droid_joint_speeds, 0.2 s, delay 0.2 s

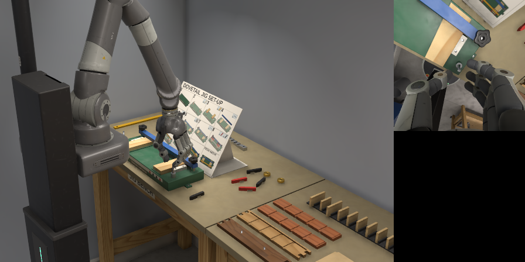R joints -30 21 -32 143 22 23 32, 389 -13 124, 2 -4 -100, 43 -90 4, 30, tips 0 -28 176, 30 25 178, 0 25 178, -30 24 178. Torso joints 880. Base. Camera -739 -1483 1053, 59 70 -40, 76 -65 0

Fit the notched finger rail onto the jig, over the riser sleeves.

[0.00, 0.01, 0.01, -0.01, 0.01, 0.00, 0.00, 0.80, 0.000, 0.000, 0.000, 0.000, 0.000, 0.000, 0.000, 0.000, 0.000, 0.000, 0.000, 0.000, 0.000, 0.000, 0.000, 0.40]
